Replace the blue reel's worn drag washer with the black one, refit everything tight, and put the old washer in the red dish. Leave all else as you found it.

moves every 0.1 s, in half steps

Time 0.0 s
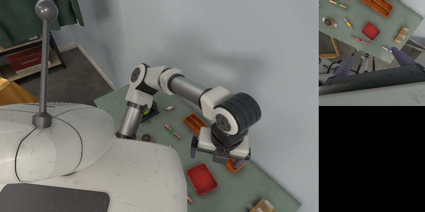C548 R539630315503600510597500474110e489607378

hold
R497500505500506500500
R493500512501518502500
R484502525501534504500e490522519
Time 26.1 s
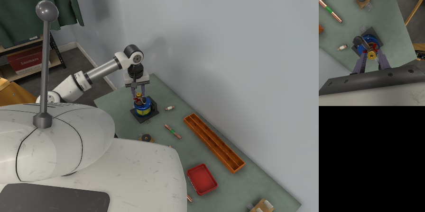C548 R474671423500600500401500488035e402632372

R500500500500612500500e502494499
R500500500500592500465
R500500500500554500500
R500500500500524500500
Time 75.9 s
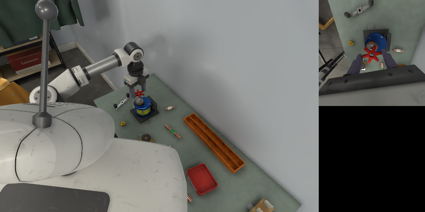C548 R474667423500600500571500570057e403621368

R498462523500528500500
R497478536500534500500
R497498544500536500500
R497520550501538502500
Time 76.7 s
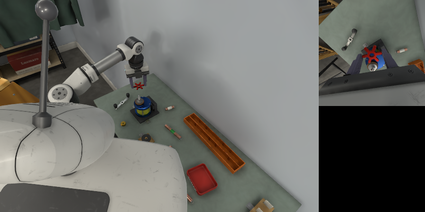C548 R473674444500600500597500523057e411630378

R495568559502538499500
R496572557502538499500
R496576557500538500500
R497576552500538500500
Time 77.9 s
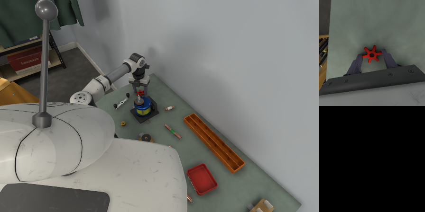C548 R472707463500600500595500470057e420649389

hold
hold
hold
hold
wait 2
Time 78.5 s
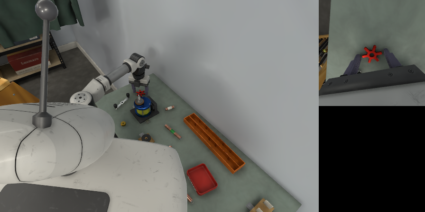C548 R472707463500600500595500470068e420649389

R500488500
R499474496502500499500
R502448483512498497500
R502426467520494497467
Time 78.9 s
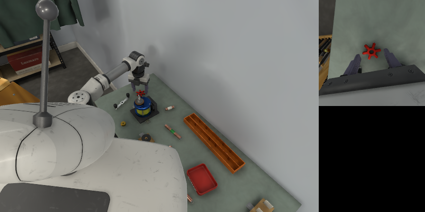C548 R472701462500600503596501471068e417646387

R504410451524492496500e441458455
R506408443524492496500
R505410439524494496500
R505410433524494496500
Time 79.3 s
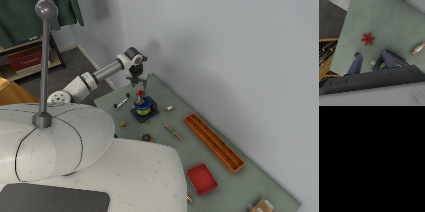C548 R473682451502598522597503477048e405636377

R506414426523492494500
R507422424525492493500
R507438422529492492500
R507458422531492492500
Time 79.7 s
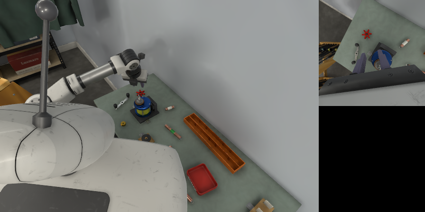C548 R474665435505591541598503483035e395628363

R505498439527492491500
R504536462519494493500
R502560483510498497500e481534492
R501562496504500499500
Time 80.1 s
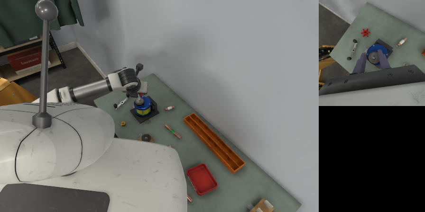C548 R475670425506583555599501487035e389631356

R500550500
R500534500
R500518500
hold
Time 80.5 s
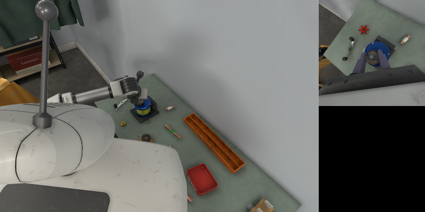C548 R475678425507583555599500487035e388635356

hold
R500500500500500500465
hold
hold
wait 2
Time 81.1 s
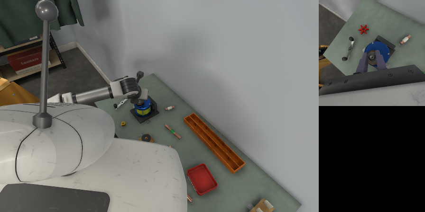C548 R475678425507583555599500487021e388635356

hold
hold
hold
R500478500
R500454500
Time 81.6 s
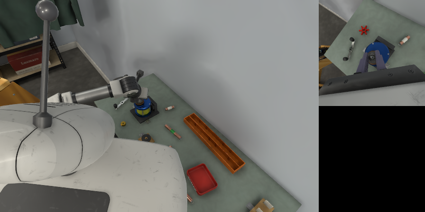C548 R475675425507583555599500487021e388634356

R500438500
R496436499500498500500
R476456496498492501500
R451484494498484501500
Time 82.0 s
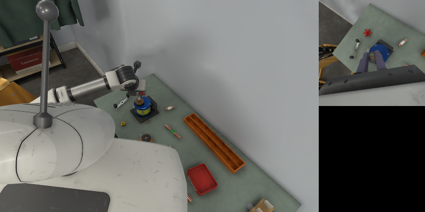C548 R471664425505584555600500491021e388629354

R434526492500482500500
R427562490500482500500
R430584491500482500500
R433590490500484500500
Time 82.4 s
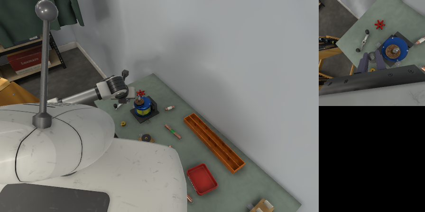C548 R456678423497584555600500504021e381634345

R438594491500484500500
R444592492500486500500
R453586494500486500500
R464574495500488500500
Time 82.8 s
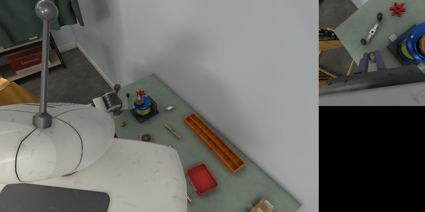C548 R445697421492583554599500515021e376645338

R481556497
R491538498501496502500
R498520499
R500508500500500500514
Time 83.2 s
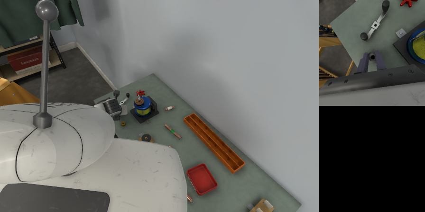C548 R443704421490583554598501517021e375649337

hold
hold
hold
hold
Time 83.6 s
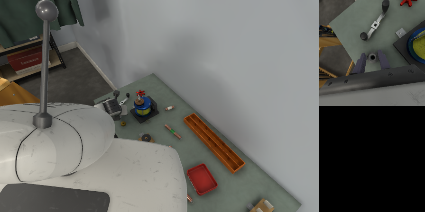C548 R443704421490583554599500517035e375649337

hold
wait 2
R500486500
R502466499
R508438500498506501500
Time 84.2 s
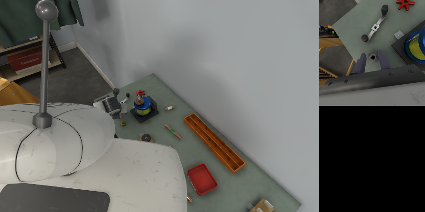C548 R444699421491584554599500517035e375648337

R517416502496514501522
R532402504496518501500
R547398504496520499500
R558400508494524500500
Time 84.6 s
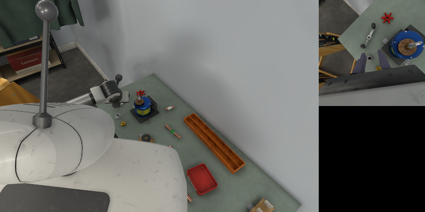C548 R451678422498585552600501503039e378638339

R565406510494526502500
R577416511496528501500
R583432509496532499500
R577470511496532499500
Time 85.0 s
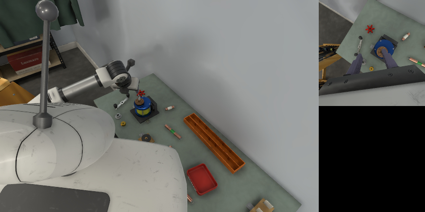C548 R468662424509587548598501481057e385629349

R564510508498530499500
R539544506499522498500
R517562502500512500500
R504568501500504500500
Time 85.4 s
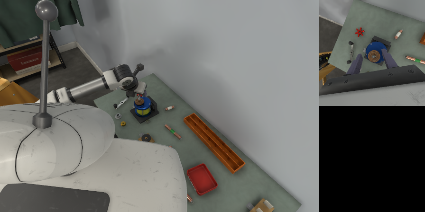C548 R475671425515588546595501468057e387634355

R500564500
R498550501
R498536501
R500518500
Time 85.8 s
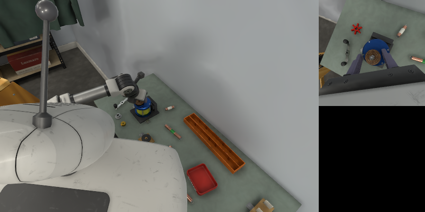C548 R475681425515587546595500468057e386639356

hold
hold
R500500500500500500475
R500500500
hold
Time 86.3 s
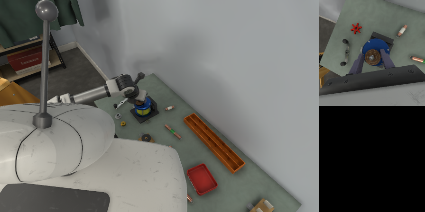C548 R475681425516587546595500468045e386639356

hold
hold
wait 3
R498486501
R500472500
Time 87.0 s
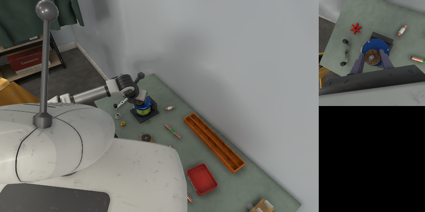C548 R475680425516587546595500468044e386639356

R499460498
R500452500
R500450500
R503450495
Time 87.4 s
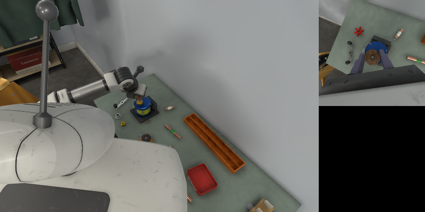C548 R475671425515587546595500468044e387634355

R522452474499506502500
R543456450497512503500
R560470431497514503500
R568488420497514503500
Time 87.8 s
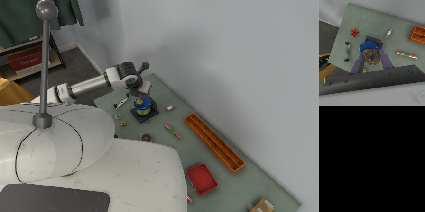C548 R483662415517588544592501462044e390628357

R571504415497514503500
R572512413496514501500e533484533
R572518413496512501500e541506553
R571520413496510501500e550504557
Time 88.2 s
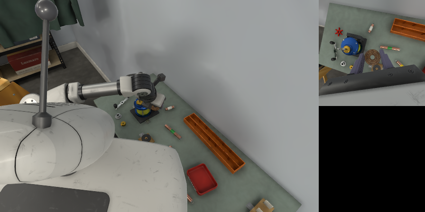C548 R498664397519590540588502453044e398624364

R569524414496510501500e559506561
R567526414496512501500e568506563
R567530414496512501500e577496558
R565532415496510501500e593502563
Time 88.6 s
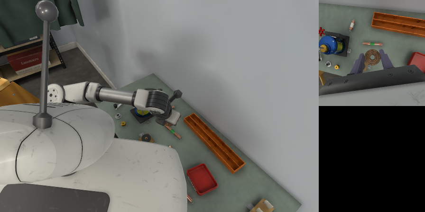C548 R513669379521591536584502446044e412624377

R564532413498510501500e602502560
R565534415498510501500e617510561
R565536415496512501500e622502547
R565538415496512501500e632506538
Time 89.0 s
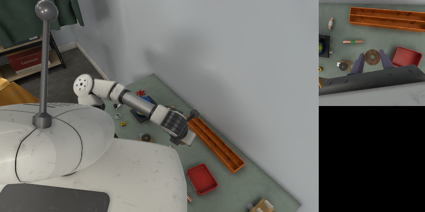C548 R527677360523592533580502440044e436625389

R563540415498512501500e636514531
R560542414498512499500e633508517
R557546417496512499500
R554546422496512501500e621514497
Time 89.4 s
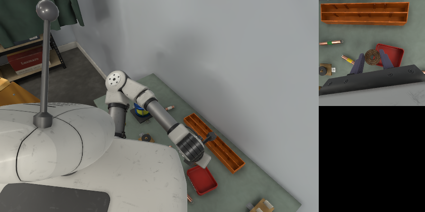C548 R539686342525592529574501433044e465625393

R544544439498512501500e604542502
R530538457498512499500e570540500
R515524478e531520500
R504514493
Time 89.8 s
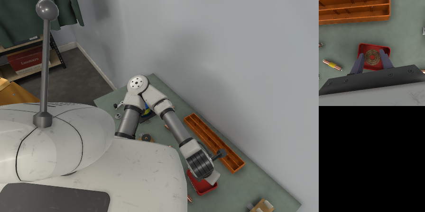C548 R546694332527593526569500428044e481632393

hold
hold
R500500500
hold
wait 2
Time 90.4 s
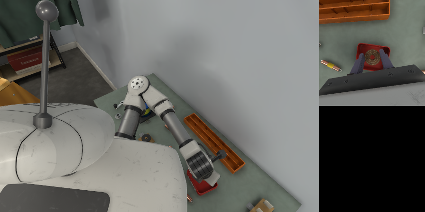C548 R546695332527593526569500428044e481632393

R500500500499510502500
R498502499499522504500
R498504499500530506500
R499506496498534507500
